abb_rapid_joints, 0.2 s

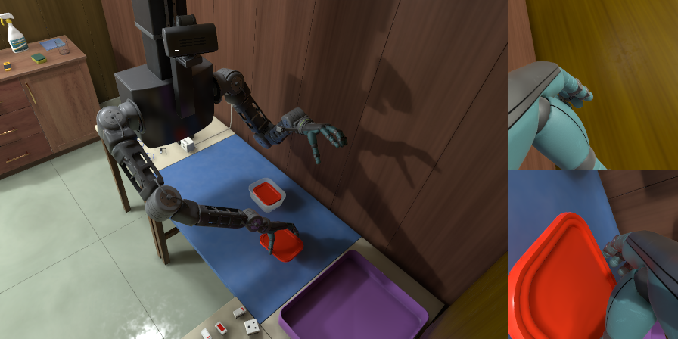R joints 63 3 -107 64 48 -16 -17, 547 157 52, 54 7 -84, -10 100 2, 96, tips 15 -27 114, 22 122 114, 4 121 116, -13 116 116. L joints 17 25 0 130 16 -41 28, 590 241 557, 88 -28 -38, -43 -10 -90, 96, tips 15 12 123, 21 -106 124, 4 -106 125, -13 -107 122. Torso joints 451. Base. Camera 1064 -521 1312, -52 48 -70, 64 77 6
T_ROB_R: MoveAbsJ [63.1,3.3,-106.5,63.8,47.8,-16.0,-17.4], vmax, fine, tool0;
T_ROB_R: g_MoveTo 96.0;
T_ROB_R: Set_thumb [14.8,-26.8,114.2];
T_ROB_R: Set_index [21.6,122.2,114.1];
T_ROB_R: Set_middle [4.0,120.6,116.2];
T_ROB_R: Set_ring [-12.7,115.8,116.4];
T_ROB_L: MoveAbsJ [17.5,25.1,0.1,130.2,15.8,-40.6,28.1], vmax, fine, tool0;
T_ROB_L: g_MoveTo 96.0;
T_ROB_L: Set_thumb [15.0,12.0,123.1];
T_ROB_L: Set_index [21.1,-105.7,124.2];
T_ROB_L: Set_middle [4.0,-106.2,125.3];
T_ROB_L: Set_ring [-12.6,-106.9,121.5];
Set_torso [450.5];
Set_base [0.0,0.0,0.0];

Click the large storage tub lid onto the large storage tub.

T_ROB_R: MoveAbsJ [57.8,5.0,-98.0,73.4,33.0,-27.2,-9.8], vmax, fine, tool0;
T_ROB_R: Set_thumb [14.3,-26.2,114.5];
T_ROB_R: Set_index [21.3,117.6,116.6];
T_ROB_R: Set_middle [4.0,120.8,116.2];
T_ROB_R: Set_ring [-12.7,115.6,116.4];
T_ROB_L: MoveAbsJ [17.5,25.0,0.1,130.2,15.7,-40.6,28.1], vmax, fine, tool0;
Set_base [-0.2,0.0,0.0];
